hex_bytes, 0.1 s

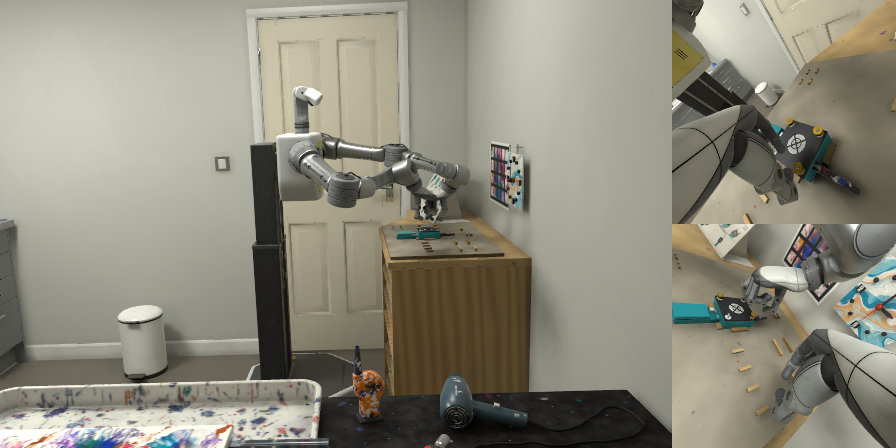R 334 413 2232, 0 100 0, 83 0 56, 6, tips 17 35 122, 18 67 124, 7 47 80, -10 44 71. L 419 458 2442, 1 100 0, 84 -1 -54, 13, tips 16 -30 122, 18 -71 124, 7 -47 80, -11 -44 71. Base. Camera 1437, -1 18 98, 100 4 0

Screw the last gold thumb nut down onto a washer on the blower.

800800800800800800F108008008008008008008008008008008008008008008007EC80557BDFA800800800800800800800800800800800800800800800
